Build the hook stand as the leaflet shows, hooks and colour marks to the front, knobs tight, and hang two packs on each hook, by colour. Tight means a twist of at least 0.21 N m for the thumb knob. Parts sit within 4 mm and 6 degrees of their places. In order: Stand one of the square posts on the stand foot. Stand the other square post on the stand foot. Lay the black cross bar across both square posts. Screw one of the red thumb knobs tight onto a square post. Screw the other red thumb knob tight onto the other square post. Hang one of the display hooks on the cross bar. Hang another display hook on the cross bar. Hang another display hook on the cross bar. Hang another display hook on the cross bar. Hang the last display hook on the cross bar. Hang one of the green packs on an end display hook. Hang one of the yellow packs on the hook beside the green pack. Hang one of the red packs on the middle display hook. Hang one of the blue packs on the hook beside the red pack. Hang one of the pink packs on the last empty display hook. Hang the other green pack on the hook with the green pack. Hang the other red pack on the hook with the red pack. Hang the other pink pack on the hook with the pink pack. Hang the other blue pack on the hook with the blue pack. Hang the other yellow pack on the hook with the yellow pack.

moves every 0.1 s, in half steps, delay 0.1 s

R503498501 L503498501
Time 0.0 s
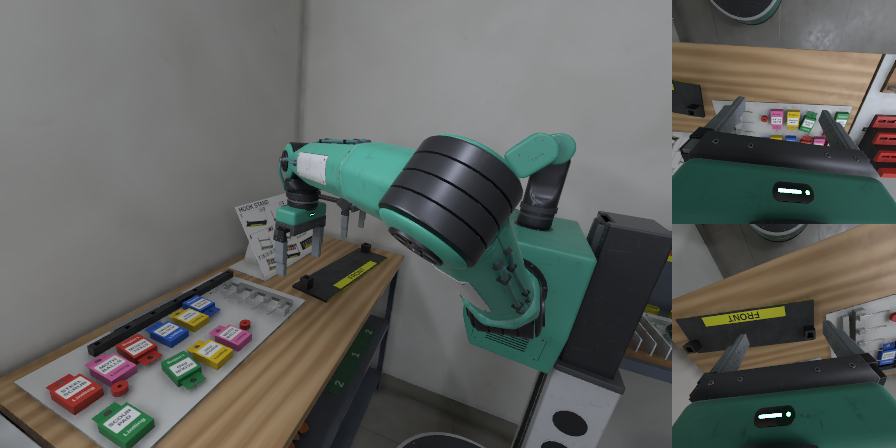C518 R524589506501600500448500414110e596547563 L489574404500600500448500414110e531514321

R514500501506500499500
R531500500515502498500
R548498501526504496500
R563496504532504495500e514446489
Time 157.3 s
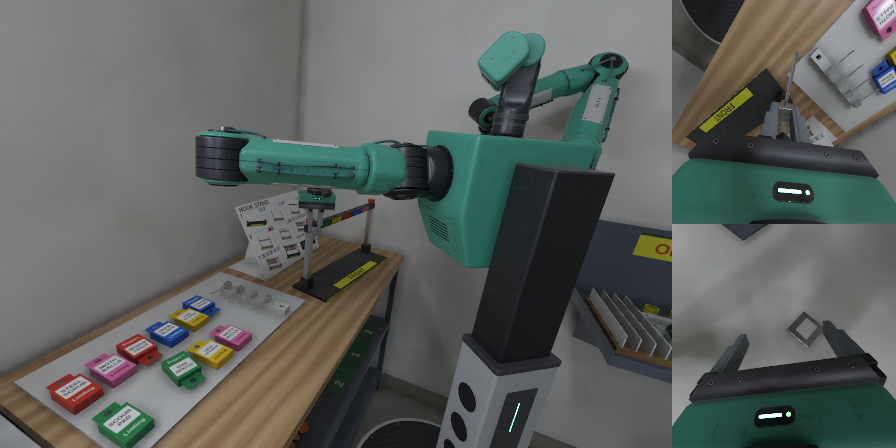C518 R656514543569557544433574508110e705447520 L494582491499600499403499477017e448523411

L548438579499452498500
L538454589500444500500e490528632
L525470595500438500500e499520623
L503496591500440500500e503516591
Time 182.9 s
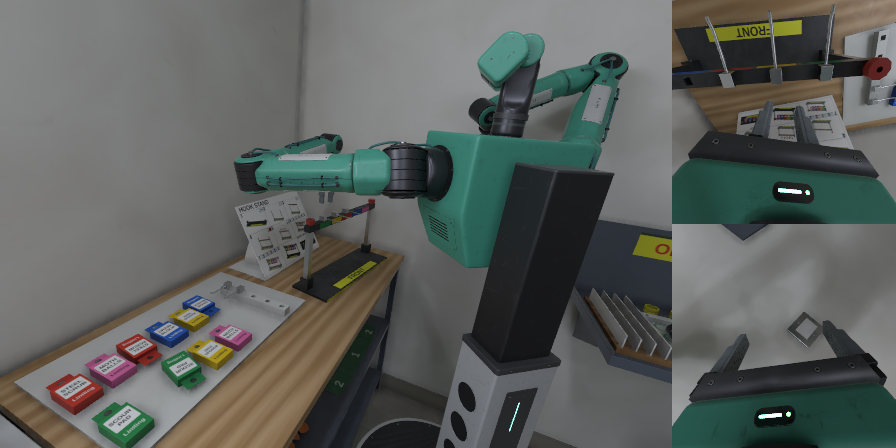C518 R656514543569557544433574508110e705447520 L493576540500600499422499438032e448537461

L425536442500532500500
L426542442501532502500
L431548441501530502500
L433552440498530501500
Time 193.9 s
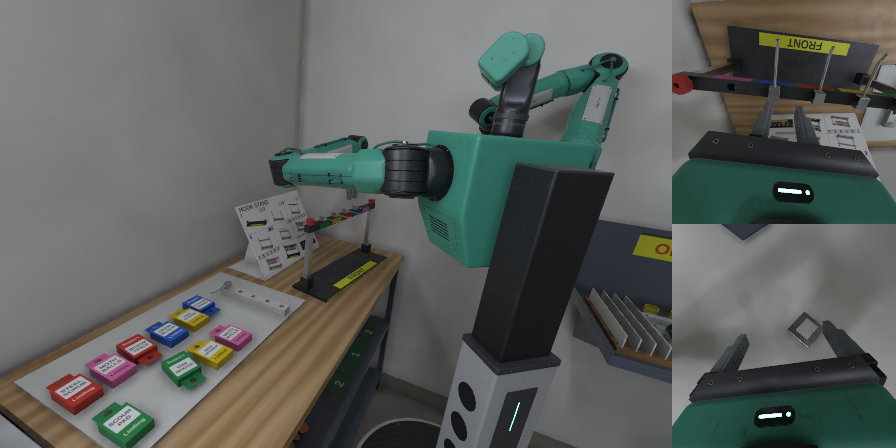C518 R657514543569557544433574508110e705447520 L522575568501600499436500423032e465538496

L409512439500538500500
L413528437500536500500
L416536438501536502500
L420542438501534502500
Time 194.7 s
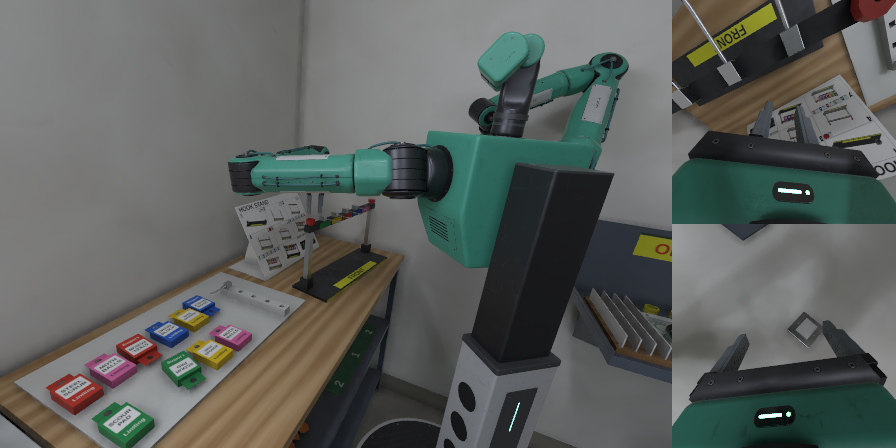C518 R656514543569557544433574508110e705447520 L484589540501600499405501468032e446537451

L429556442501528502500
L428556441500526500500
L428558441500526500500
L430558440501526502500
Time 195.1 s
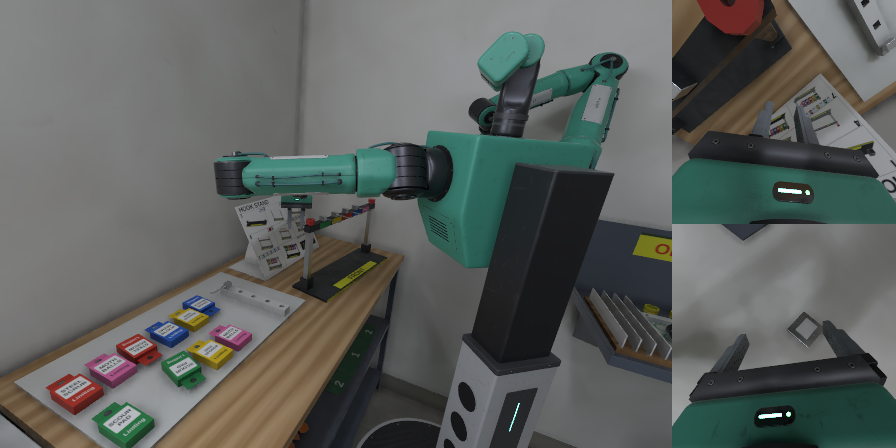C518 R656514543569557544433574508110e705447520 L468602527501600500401501488032e445535435

L430556440501526502500
L428554441500524500500
L426554442500524500500
L426554441501524502500
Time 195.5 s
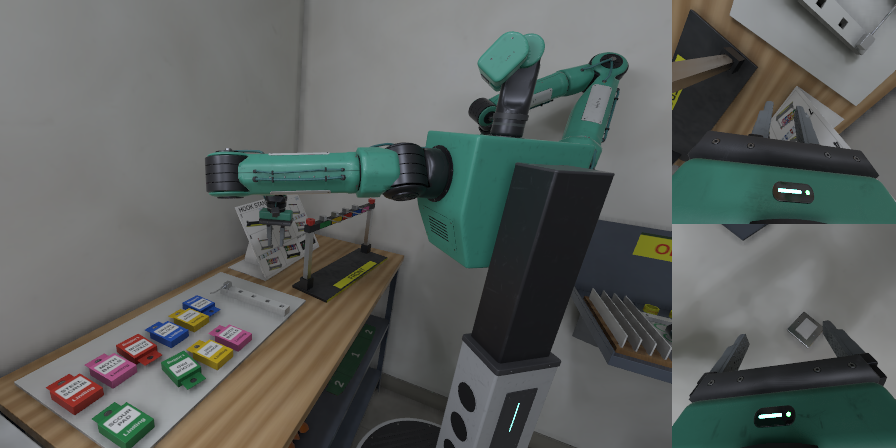C518 R656514543569557544433574508110e705448520 L452615513501600500400501507032e445532423

L425552440501526502500
L425548440501526502500
L424546441500524500500
L425542442500522500500
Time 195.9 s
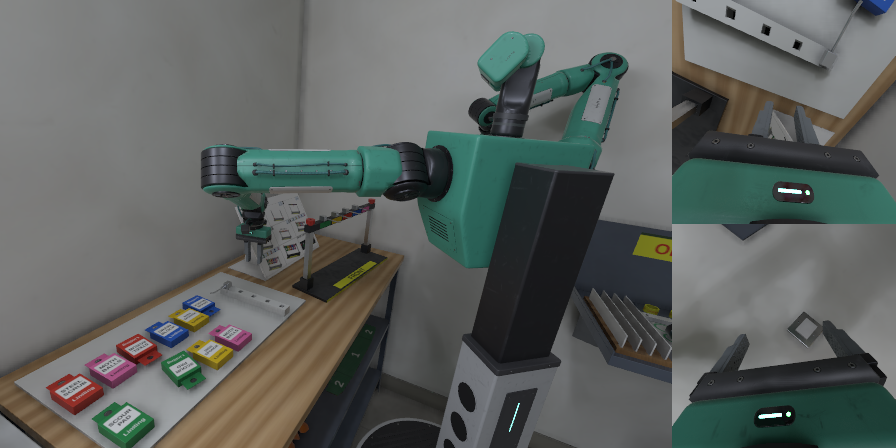C518 R656514543569557544433574508110e705448520 L438626502501600500403501524032e446529418

L432534448501520502500
L450524461501516502500
L468514474501510502500
L485504488501506502500
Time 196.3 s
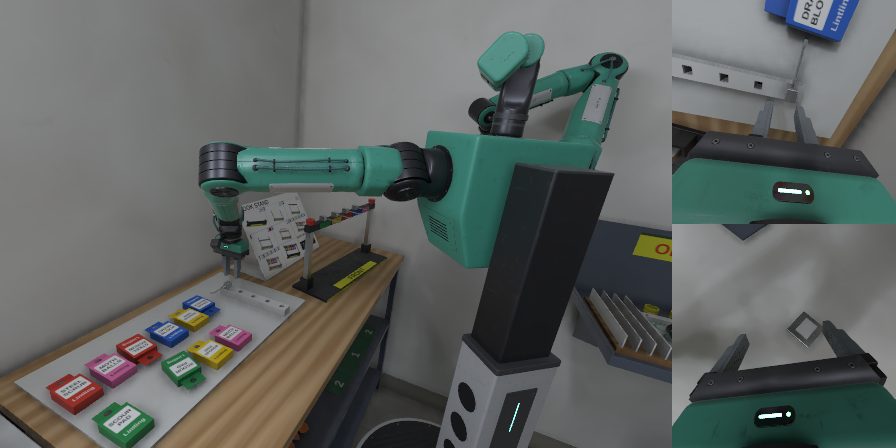C518 R656514543569557544433574508110e705448520 L422634490501600500408501539032e447528415

L497498495
L502496499500500500500
hold
hold
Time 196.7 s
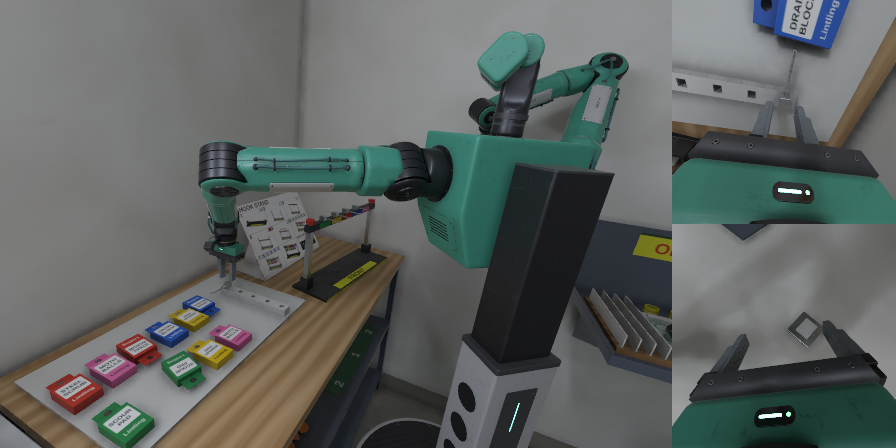C518 R656514543569557544433574508110e705448520 L421635489501600500408501540032e447528415

hold
L504498498
L504498500
L505496502
hold
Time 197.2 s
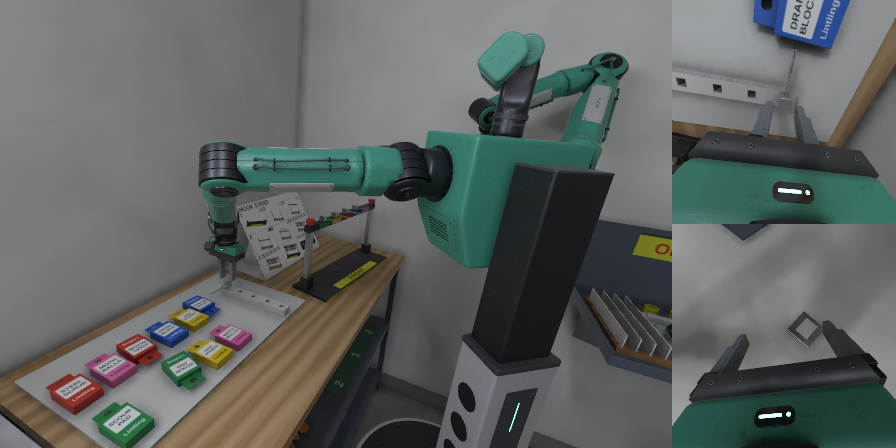C518 R656514543569557544433574508110e705448520 L421635489501600500408501540032e447528415

hold
L503500496
L503508496498500501500
L500518496
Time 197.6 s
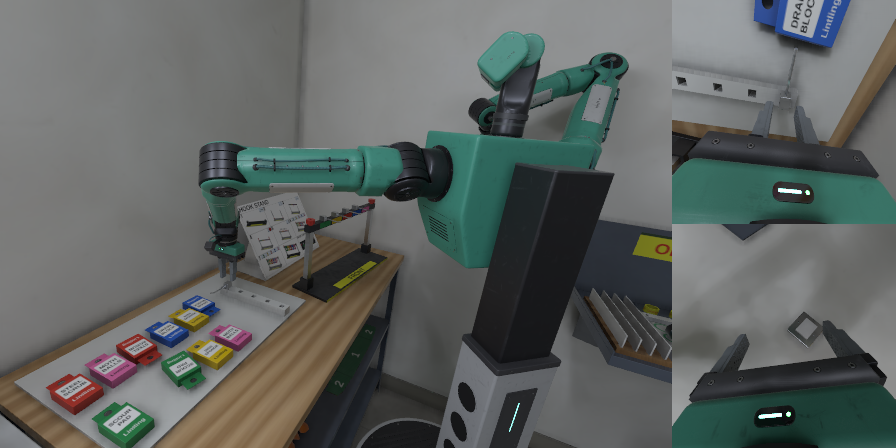C518 R656514543569557544433574508110e705448520 L421636489501600500408501540032e447528416

L501524497
L502526499
L502520499
L503514496
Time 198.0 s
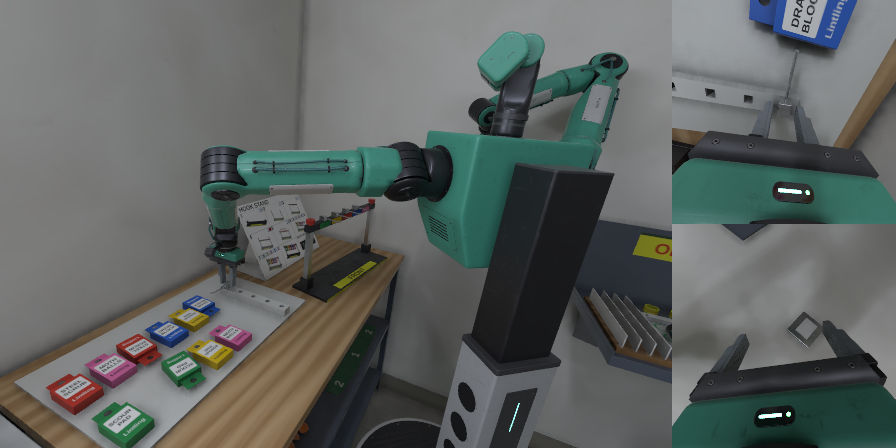C518 R656514543569557544433574508110e705448520 L421641489501600499408501540032e446531418

hold
hold
hold
L502498499498500501468
hold
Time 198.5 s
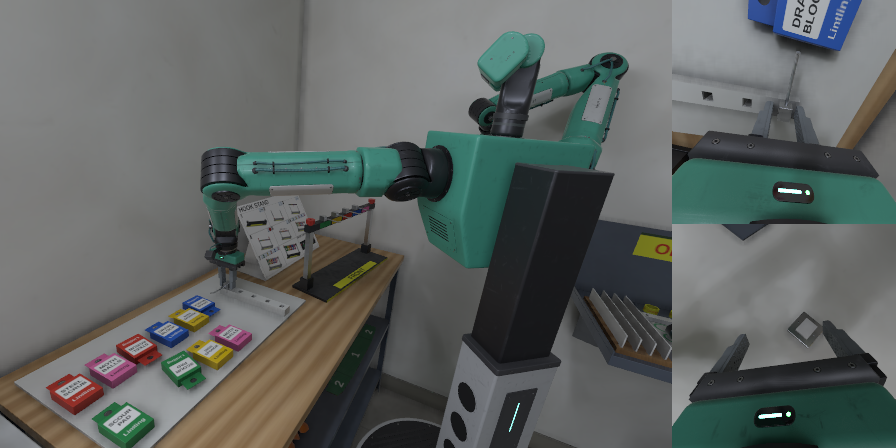C518 R656514543569557544433574508110e705448520 L421642489501600499408501540032e446531418

hold
hold
L502488499
L502472499
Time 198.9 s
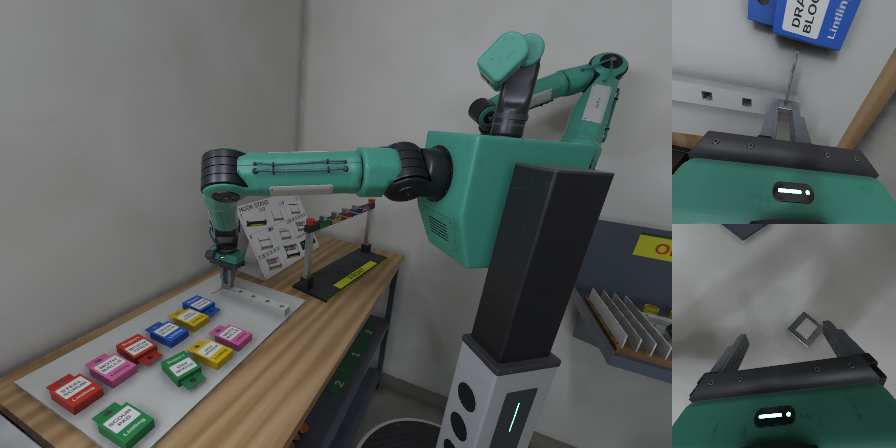C518 R656514543569557544433574508110e705448520 L421642489500600499408501540017e446531418

L502458499
L504452498
L504444500
L508434503500498500500
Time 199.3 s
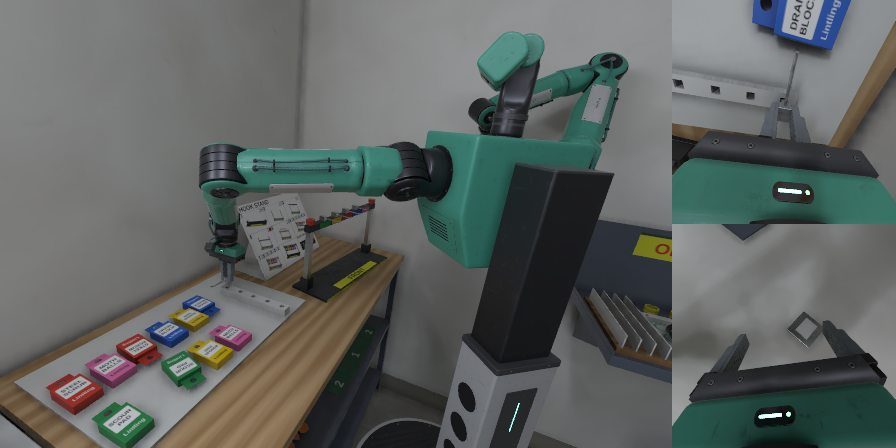C518 R656514543569557544433574508110e705448520 L421635489500600499408501540017e447528416

L520434517502490499500
L543446534502480499500
L558454551500470500500
L569458563500464500500
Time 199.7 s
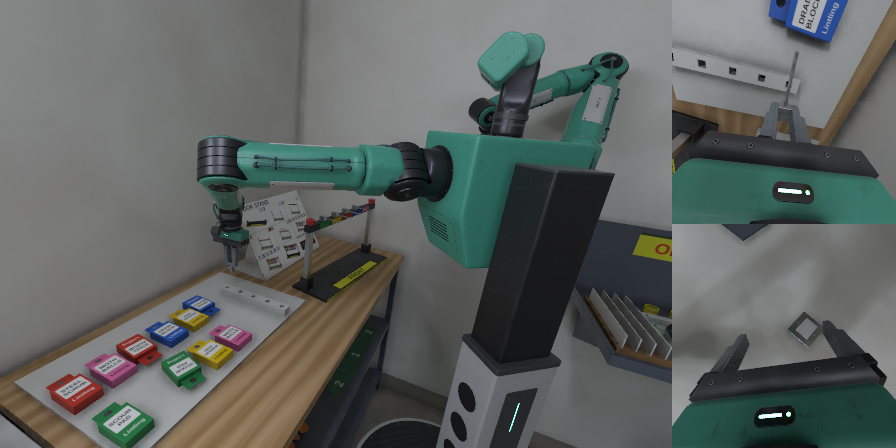C518 R656514543569557544433574508110e705448520 L427621495500600500405500530017e447525414

L573456570500462500500
L574454572500462500500
L572452568500464500500e493520551
L570450569500464500500e494516557
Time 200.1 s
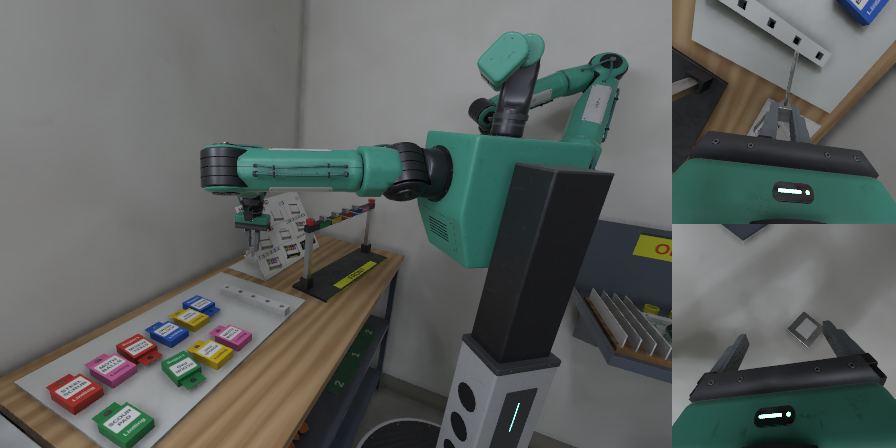C518 R656514543569557544433574508110e705448520 L440613508500600499400500506017e446530420

L568448568500464500500
L568448568500466500500
L568446568500468500500
L568444570500468500500
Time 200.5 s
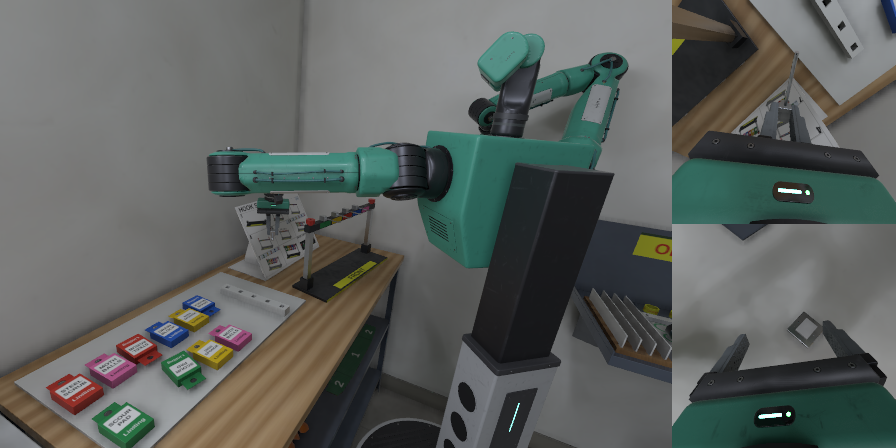C518 R656514543569557544433574508110e705448520 L456601526500600499403500476017e445534436

L568446568500468500500
L568448568502470499500
L569448568502472499500
L573450566500472500500e520504589
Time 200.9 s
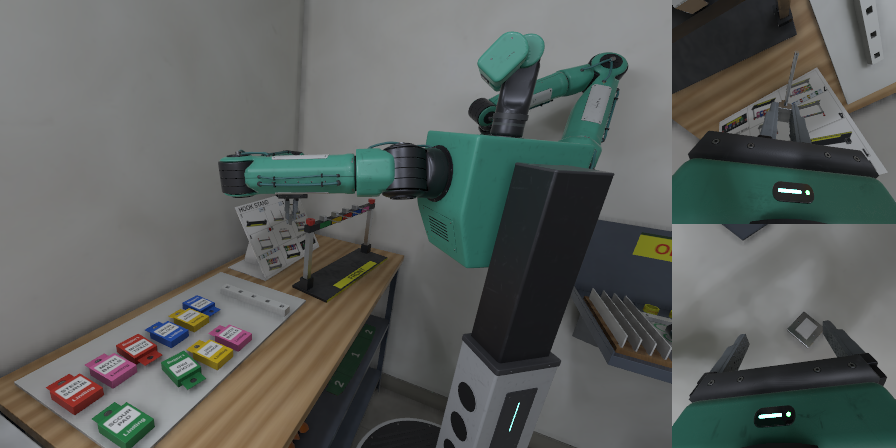C518 R656514543569557544433574508110e705447520 L468591540500600499410500457017e446537449

L576452567500472500500e525496595
L577454566501474502500
L578460563501476502500
L584464562502478499500
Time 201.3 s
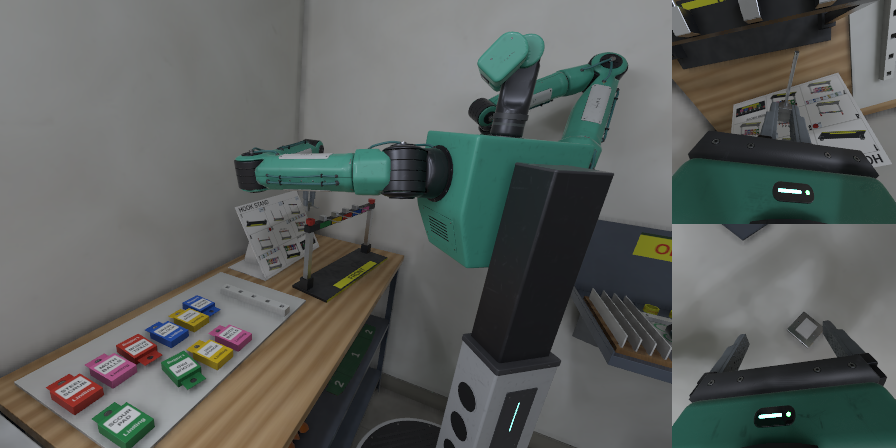C518 R656514543569557544433574508110e705447520 L483581555500600499421499439017e450537469

L588470560502480499500
L591476556500480500500
L594484555500482500500
L597490551500484500500e557496579
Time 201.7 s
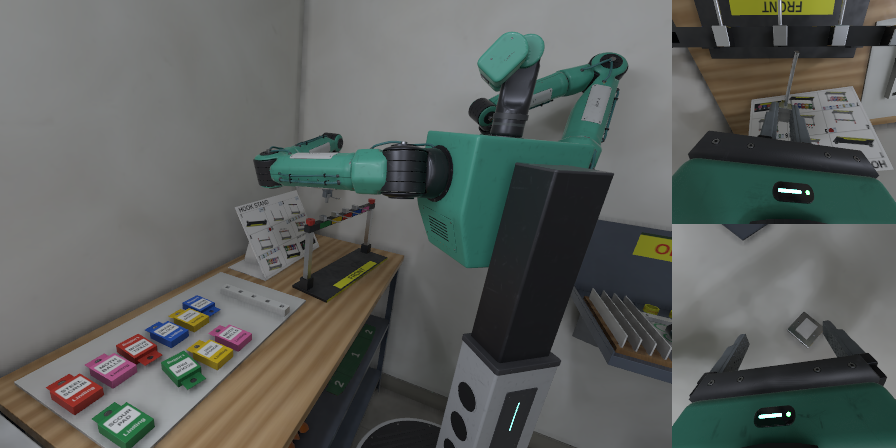C518 R656514543569557544433574508110e705447520 L501575569500600499432499427017e459537488

L598498545500486500500
L598504541503488501500
L596512537503490501500
L594516532502492499500
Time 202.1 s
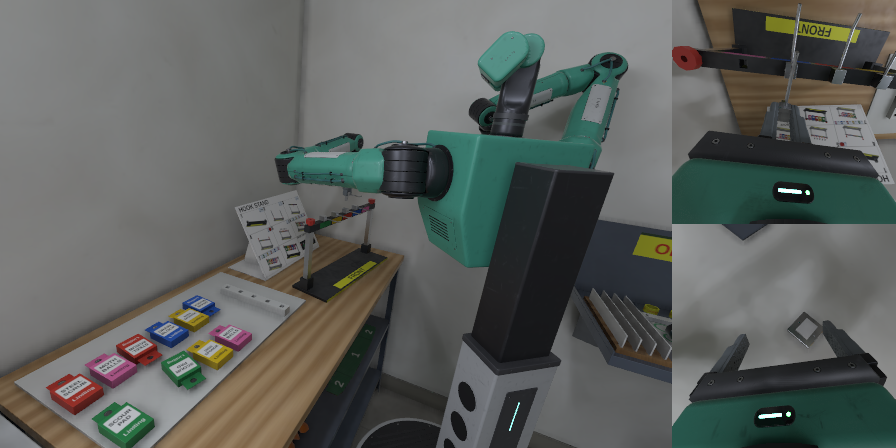C518 R656514543569557544433574508110e705447520 L525575582499600499441499419017e475538508

L578516524500494500500
L555512514500496500500
L531506507
L512502501502498499500e508496507
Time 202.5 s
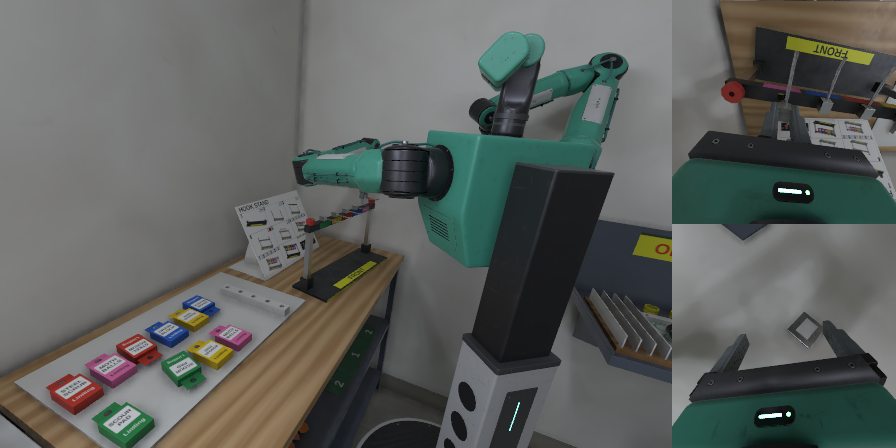C518 R657514543569557544433574508110e705447520 L539578587499600499444499417017e483539514

hold
hold
hold
hold
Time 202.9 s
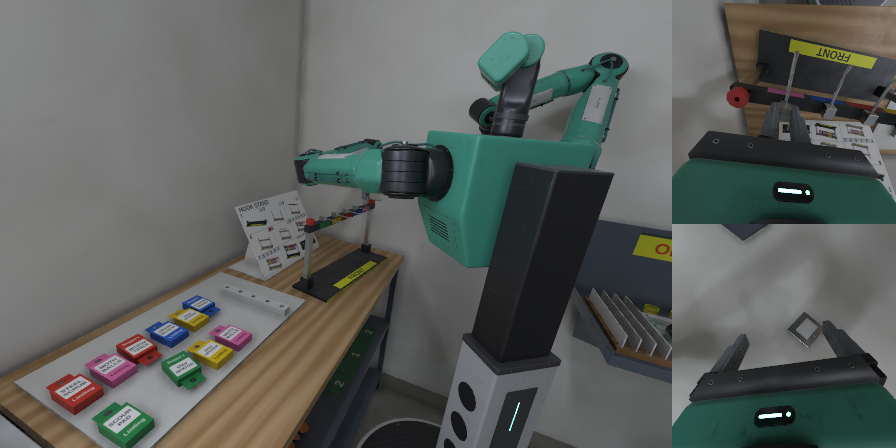C518 R657514543569557544433574508110e705447520 L540578588499600500445499417017e484539515

L499498498
L498498496
hold
L498498496
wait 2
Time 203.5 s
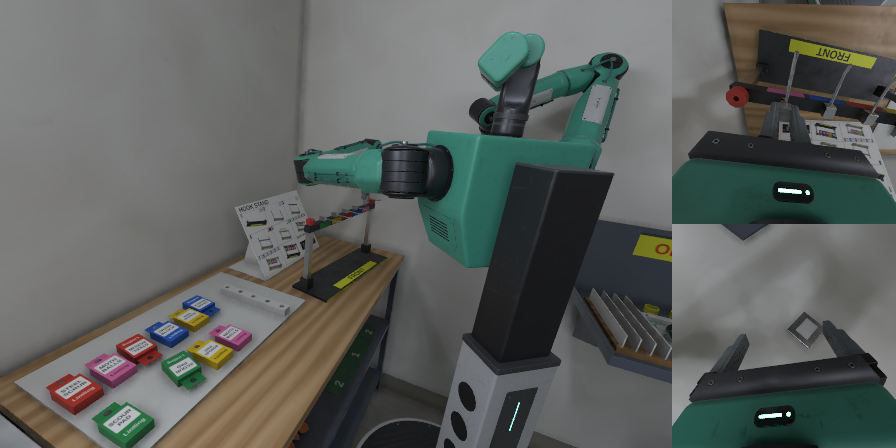C518 R656514543569557544433574508110e705447520 L540578587499600500445499417017e484539515

L501500497
L501504497499500498500
L498508496
L498508496498500496500
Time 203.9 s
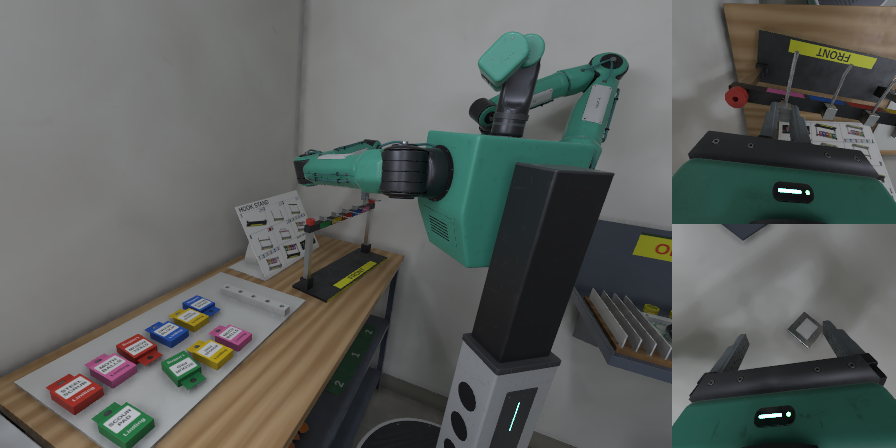C518 R657514543569557544433574508110e705447520 L540580587500600499445499417017e483540515

L498508496
L498508496
L499510498
L501510497
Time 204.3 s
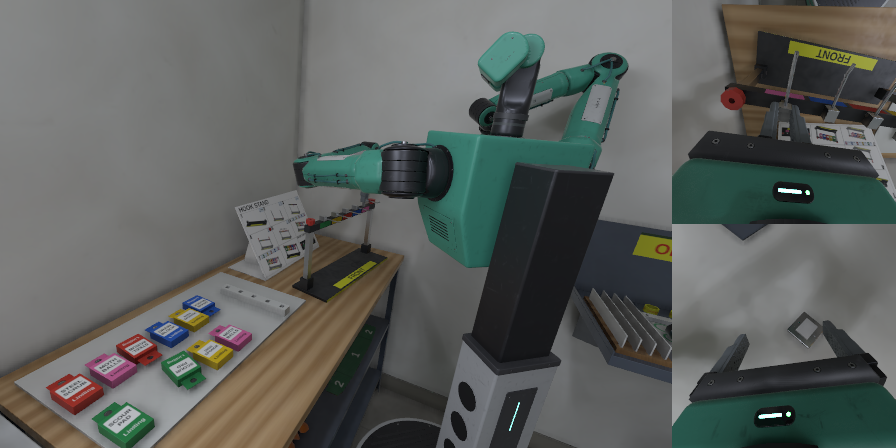C518 R656514543569557544433574508110e705447520 L539582587501600499445500417017e483541514

L501510497
L501508497
L501508497
L501510497
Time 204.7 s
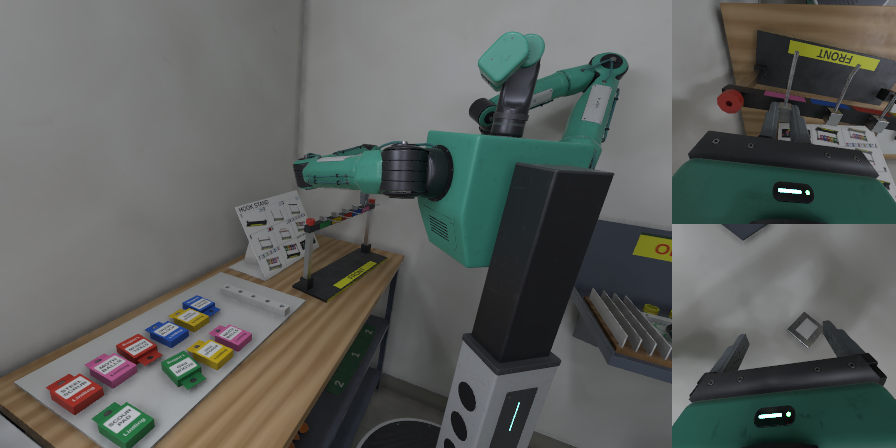C518 R656514543569557544433574508110e705447520 L539584587501600499445499417017e483542514

L501510497
L501508497
L501504497
hold
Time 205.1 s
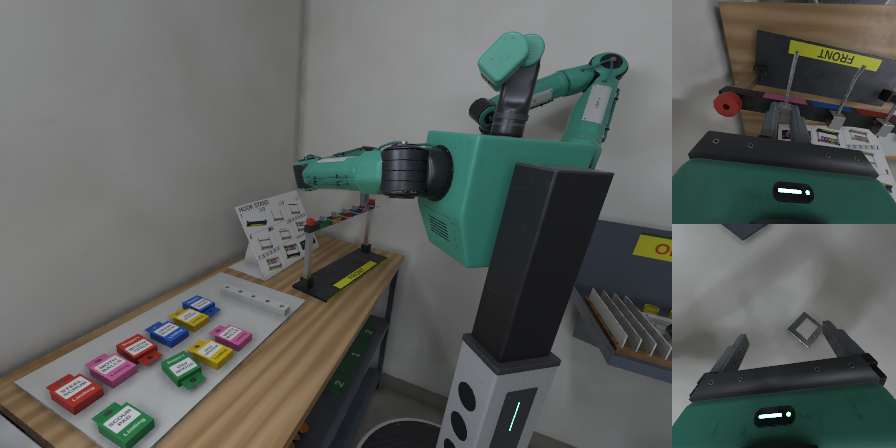C518 R656514543569557544433574508110e705447520 L539586587501600499445500417017e483543514

hold
L501502497499500498515
hold
hold
hold
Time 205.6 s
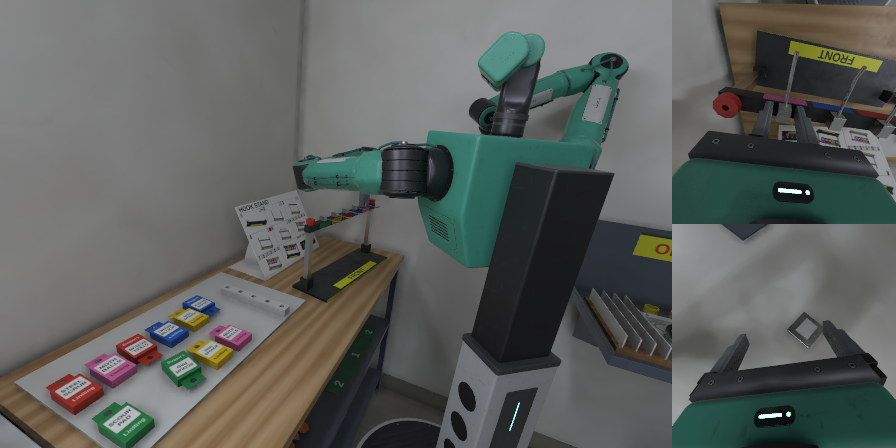C518 R656514543569557544433574508110e705447520 L540587587502600498445500417032e483544514

L499494498
L499480498
L498462496
L492450484
L483446468501500502503
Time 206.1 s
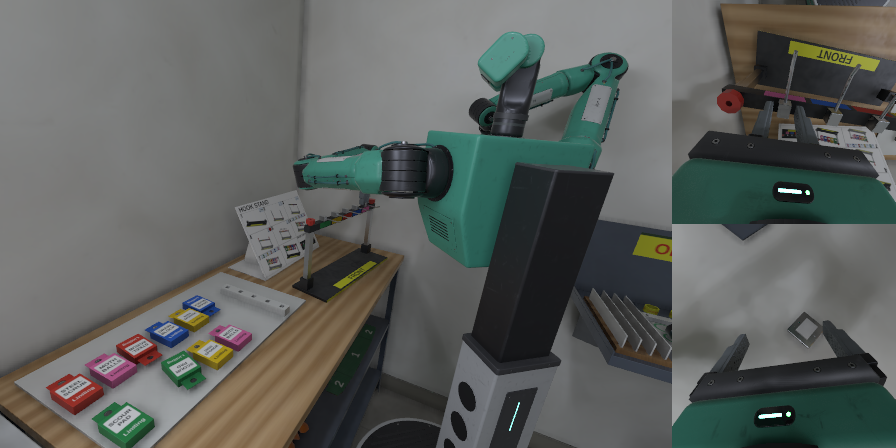C518 R657514543569557544433574508110e705447520 L539581587502600498445500417032e482541513

L465454446
L450466427501502502503e436476448
L441476413e431478437
L441478409500500500503e434488431
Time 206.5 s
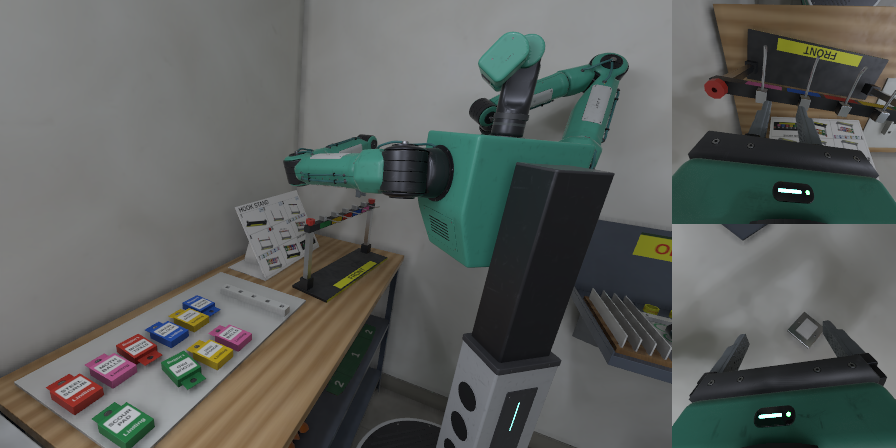C518 R657514543569557544433574508110e705447520 L531573575501600500444500417037e470536503

L441482409500500500500e439494426
L441484409501500502503e439490419
L441488409
L441490409
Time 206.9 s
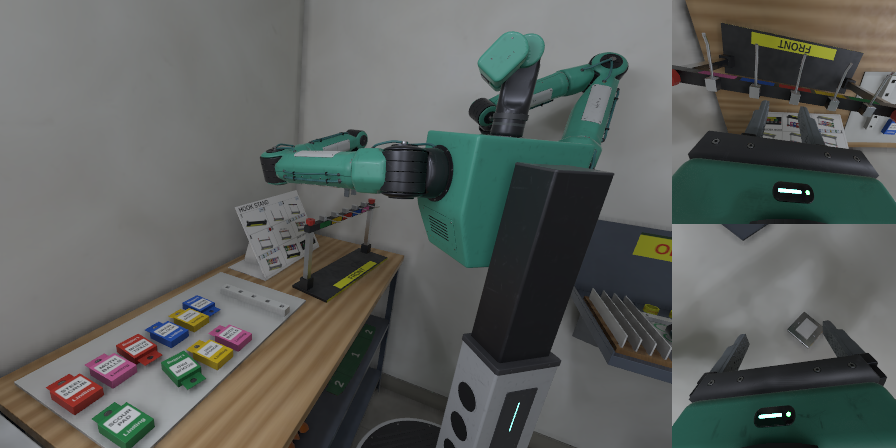C518 R656514543569557544433574508110e705448519 L518569555500600501444500417043e457535484

L441494409499502503500
L440498407499502503505
L441502409
L440504412501500502503
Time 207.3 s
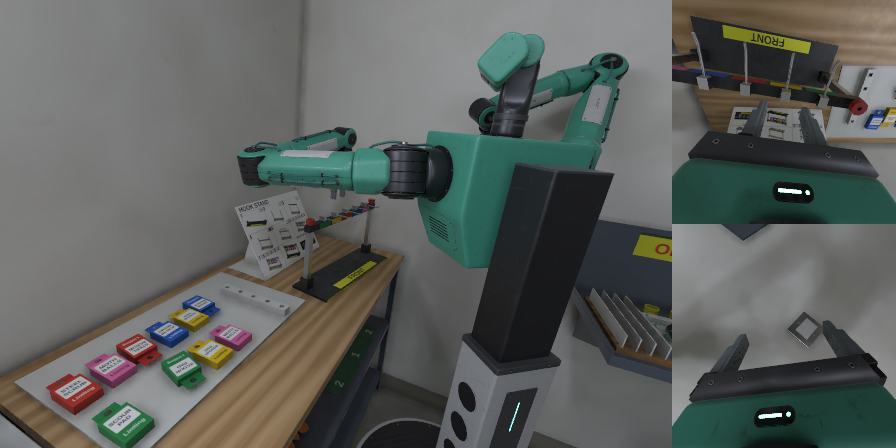C518 R656514543569557544433574508110e705448520 L506568535499600501444500417048e448533461

L442506411
L443510408501500502503
L444514410502502504500
L443516413500502504503
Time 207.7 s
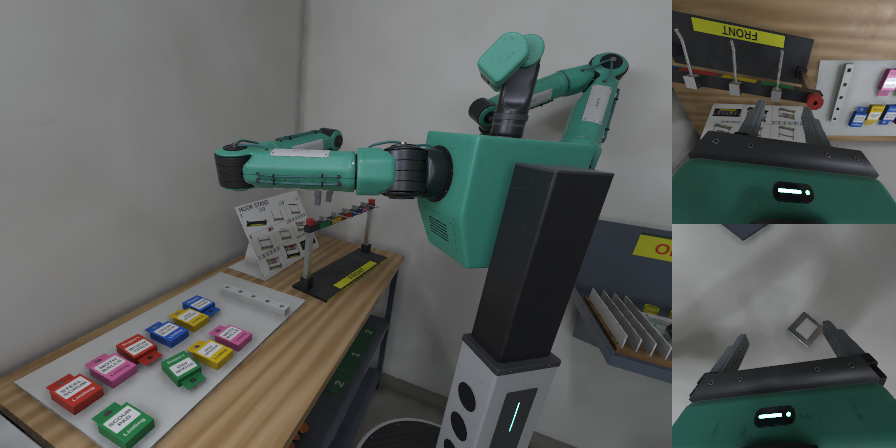C518 R656514543569557544433574508110e705448520 L493571515498600502443501418054e444529433

L443520413499500503500
L443522413501500502503
L446524413502500504500
L446528413502500504503
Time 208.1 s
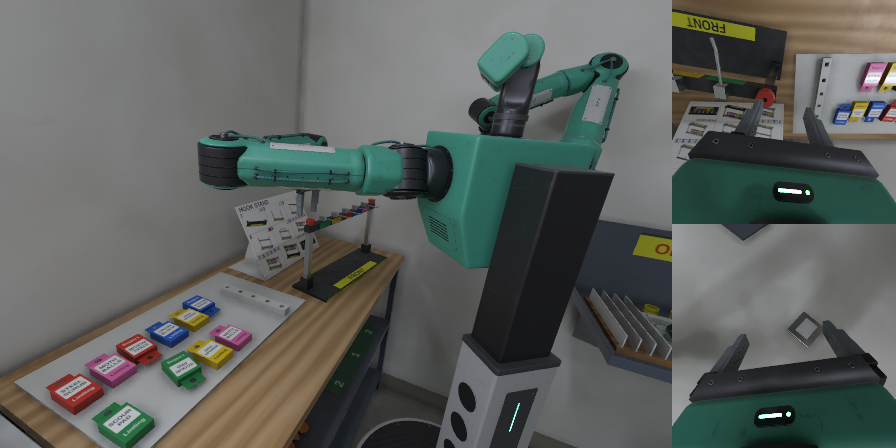C518 R656514543569557544433574508110e705448520 L480576496496600503443500418060e450520404

L446530415502502504500e547460387
L446534415
L447536417502500504500
L447538417502500504500
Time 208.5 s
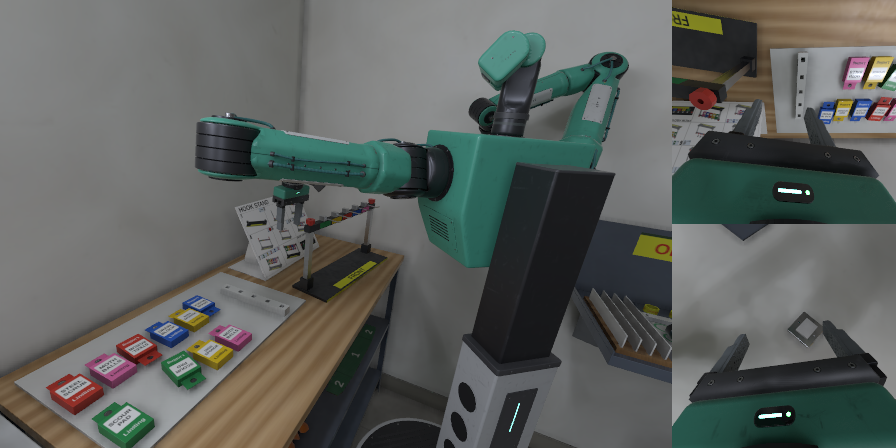C518 R656514543569557544433574508110e705447520 L469583477494600505442500419063e462511382

L447540417502502504500
L450542418502502504500e553474443
L453544419502500504500e549480452
L451548420502500504500e542482460
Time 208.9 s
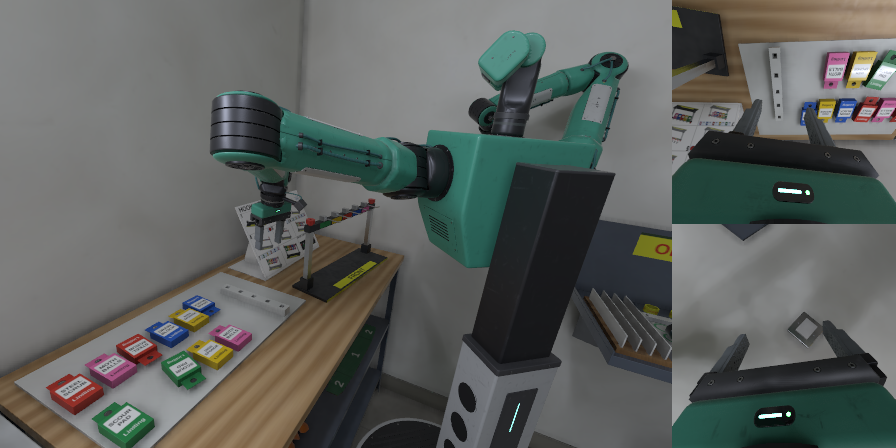C518 R656514543569557544433574508110e705448520 L457593459492599506441500419063e474504368

L453550419502500504500e537484467
L454550420503500505500e534490471
L455552422503502505500e528496476
L455554419502502504500e523500479
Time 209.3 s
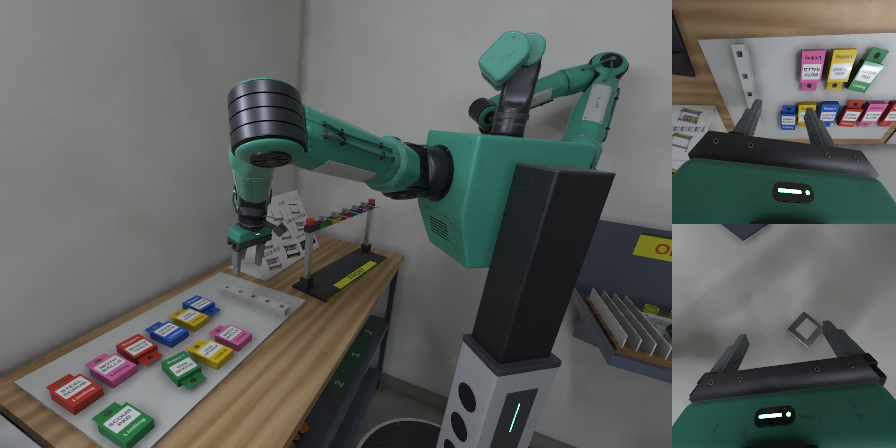C518 R656514543569557544433574508110e705447520 L448603444489599508441500419063e480502363

L456554421502502504500
L459556422503500505500
L461558421503500505500
L462558423503502505500e506520490
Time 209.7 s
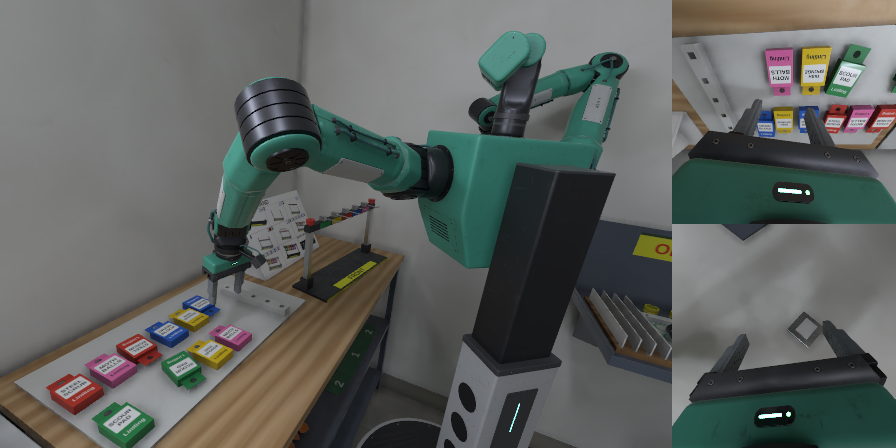C518 R656514543569557544433574508110e705447520 L439616427487599510440500420063e484503360

L464560422503502505500e503526492
L465560424503500505500e501528493
L468556426503500505500e501532493
L471552432502502504500e505538488
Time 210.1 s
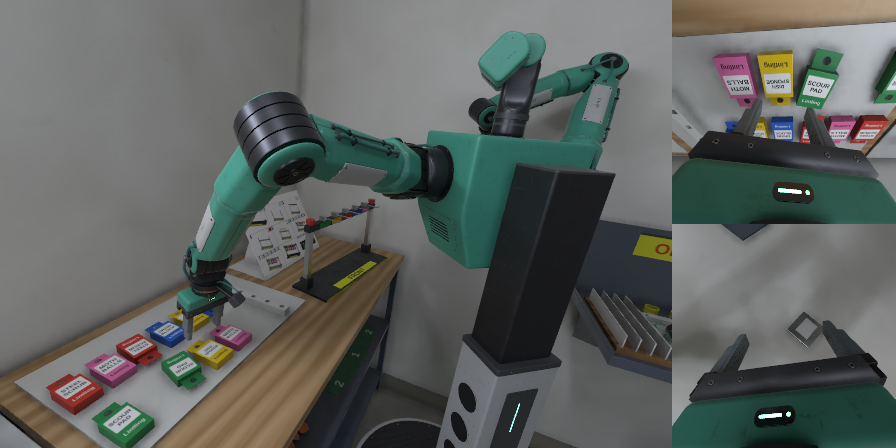C518 R656514543569557544433574508110e705448520 L430631408483598513439500421063e485510357

L479538448502502504500e506530490
L489524465
L495510482
hold
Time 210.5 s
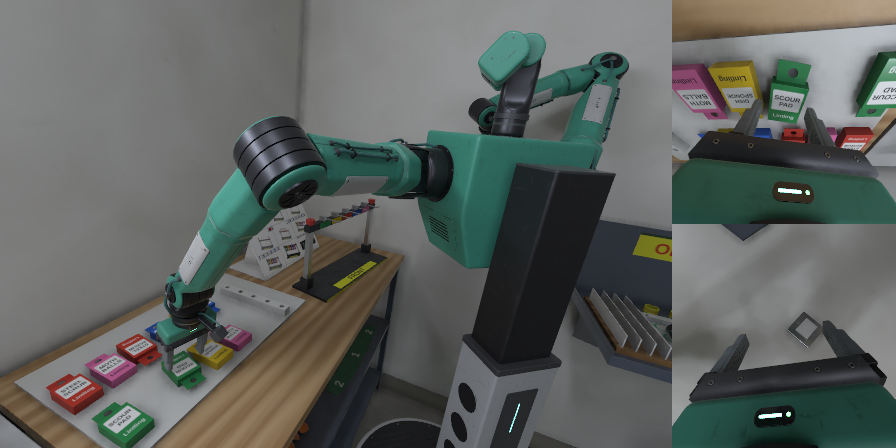C518 R656514543569557544433574508110e705448520 L425639398481597514438500421063e486515356

hold
hold
hold
hold
hold
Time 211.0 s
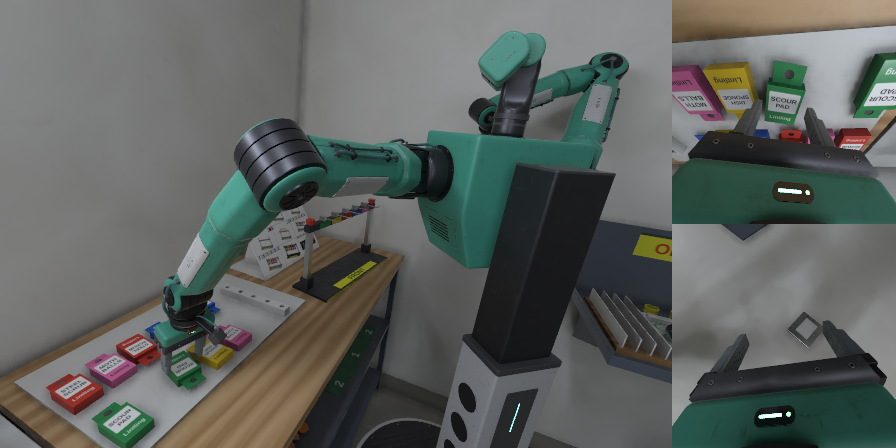C518 R656514543569557544433574508110e705448520 L425639398481597514438500421063e486515356

L504498500
hold
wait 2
L502500499
L500504500
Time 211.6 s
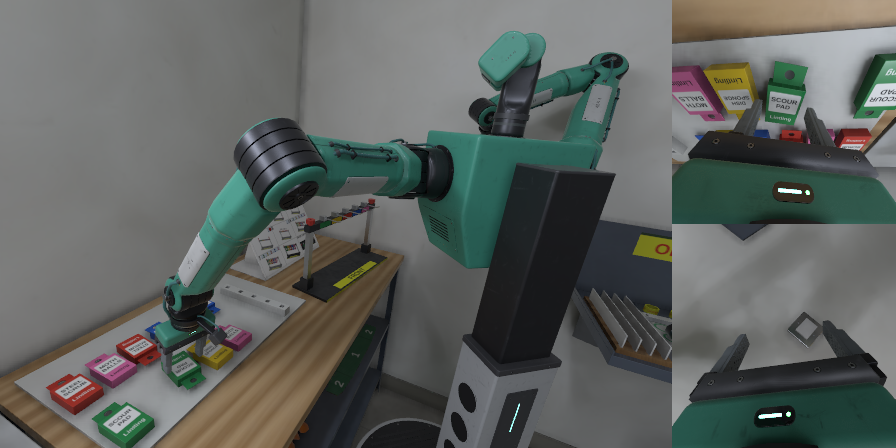C518 R656514543569557544433574508110e705448520 L426639398481597514438500421063e486515356

L501508502
L503510501503500501500
L502508499
L502508499
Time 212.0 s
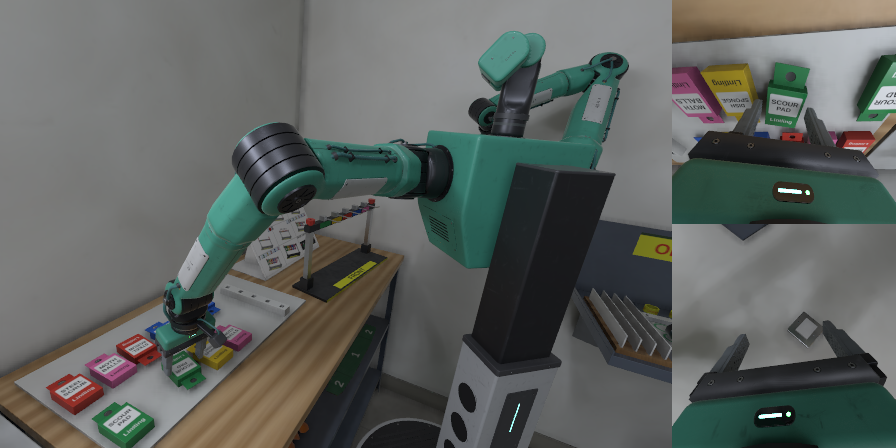C518 R656514543569557544433574508110e705448520 L425641398481597515438500421063e485516356

L502508499
L502508499
L502510499
L502510499
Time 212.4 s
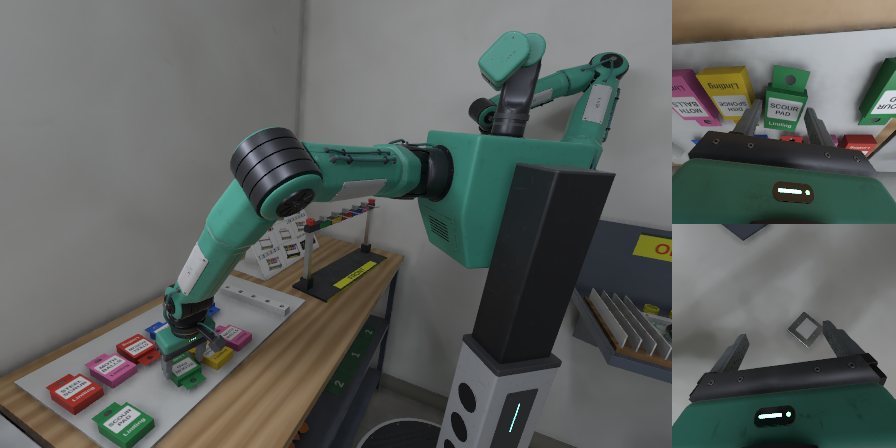C518 R656514543569557544433574508110e705448520 L425644398481597515438500421063e484518357

L502508499
L502508499
L502508499
L503508501
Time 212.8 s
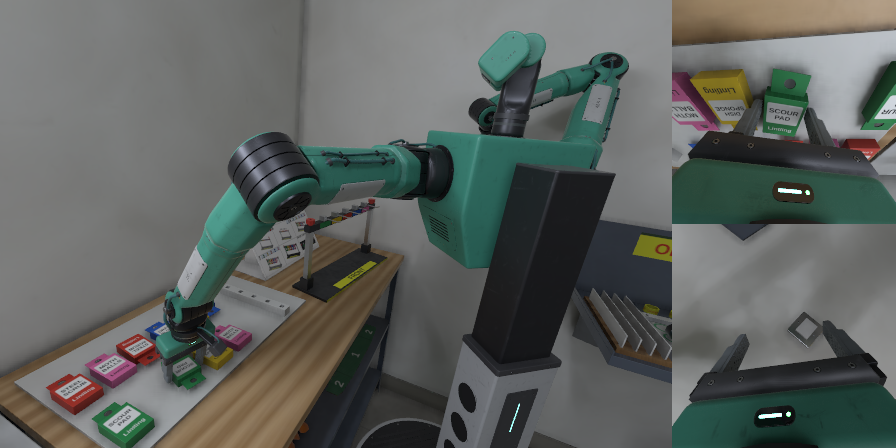C518 R656514543569557544433574508110e705448520 L425646398481597515438500421063e483519357

L503506501
hold
hold
hold
L504498498500500500488
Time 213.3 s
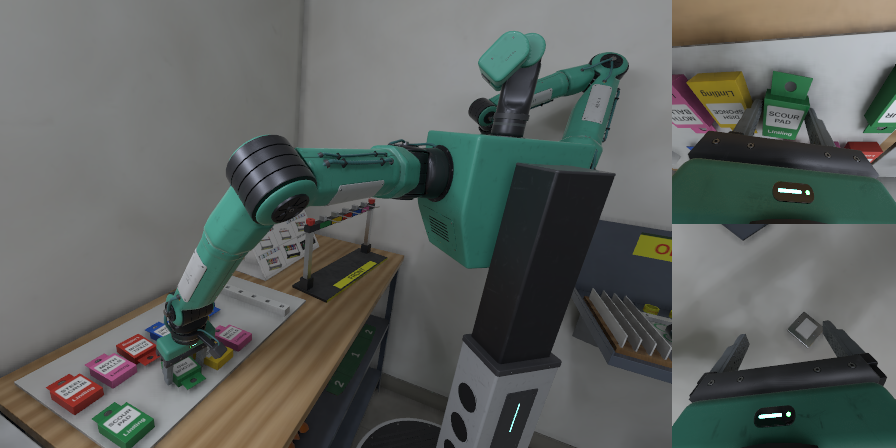C518 R656514543569557544433574508110e705448520 L425647398481597515438500421063e483520358

hold
hold
L502498499
L502488499
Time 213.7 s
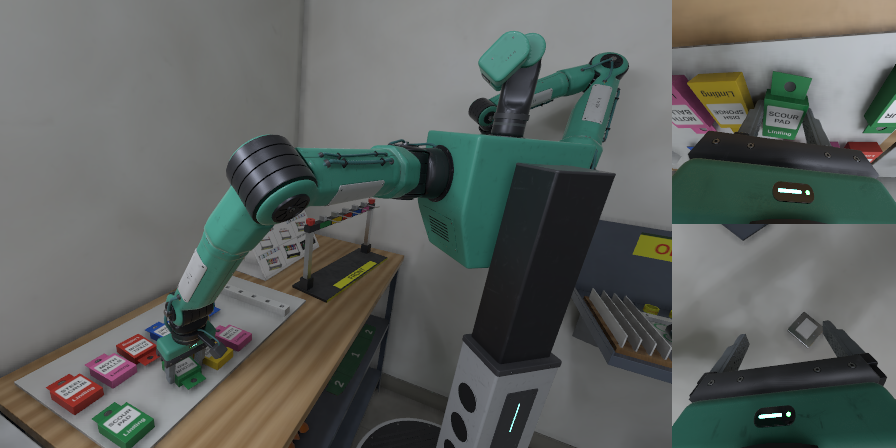C518 R656514543569557544433574508110e705448520 L425647398481597515438500421054e483520358

L502470499
L503452510502496499500
L503440528507492496500
L505440556513484491500e513488491
